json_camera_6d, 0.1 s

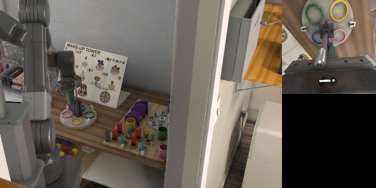R -329 35 1878, -1 84 55, -72 38 -58, 3. Base. Camera 1126, 1 -84 -55
{"arm": {"position": [-0.329, 0.035, 1.878], "rotation": [0.691, 0.399, -0.603, -0.723, 0.375, -0.580], "gripper": 0.003}, "base": [0.000, 0.000, 0.000]}

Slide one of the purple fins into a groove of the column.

{"arm": {"position": [-0.330, 0.036, 1.878], "rotation": [0.691, 0.398, -0.604, -0.723, 0.375, -0.580], "gripper": 0.018}, "base": [0.000, 0.000, 0.000]}
